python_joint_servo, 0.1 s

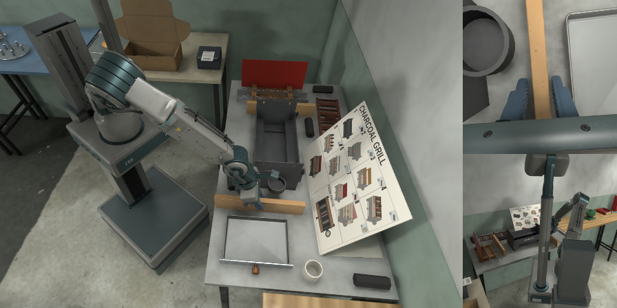R joints 19 47 36 104 -44 20 8, 631 110 53, 30 22 -93, 56 -83 -1, 28. Torso joints 538. Base. Camera 855 -302 857, -41 49 -77, 77 64 0
arm.servo_j([0.339, 0.827, 0.623, 1.822, -0.762, 0.348, 0.135])
arm.gripper.move(0.028)
torso.move(0.538)
base.move(0.000, 0.000, 0.000)

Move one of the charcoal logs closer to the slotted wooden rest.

arm.servo_j([0.387, 0.758, 0.668, 1.866, -0.718, 0.381, 0.130])
